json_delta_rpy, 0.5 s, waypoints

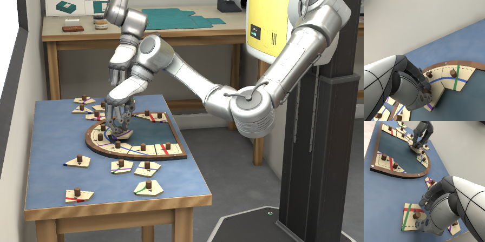R 508 -234 45, 0 0 -100, 77 64 0, 29, tips 15 28 134, 26 74 135, 7 74 135, -11 44 71. L 636 67 46, 0 0 -100, -98 -18 0, 6, tips 17 -38 134, 25 -62 135, 7 -60 136, -11 -45 63. Base. Camera 1172 1553 679, -41 -84 -36, -90 44 1

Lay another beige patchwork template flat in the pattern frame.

{"right": {"position": {"x": 1.2, "y": 2.9, "z": -0.9}, "thumb": {"thumb_x": 0.1, "thumb_y": 0.0, "thumb_z": 0.0}, "middle": {"middle_x": 0.0, "middle_y": 0.1, "middle_z": 0.0}, "ring": {"ring_x": 0.0, "ring_y": 0.0, "ring_z": 0.1}}, "left": {"position": {"x": 0.6, "y": 2.0, "z": -0.9}, "grip": 0.00, "thumb": {"thumb_x": -2.0, "thumb_y": -5.0, "thumb_z": -1.0}, "index": {"index_x": -0.7, "index_y": 3.0, "index_z": -1.0}, "middle": {"middle_x": -0.1, "middle_y": 1.8, "middle_z": -1.4}, "ring": {"ring_x": 0.0, "ring_y": -0.2, "ring_z": 0.7}}}
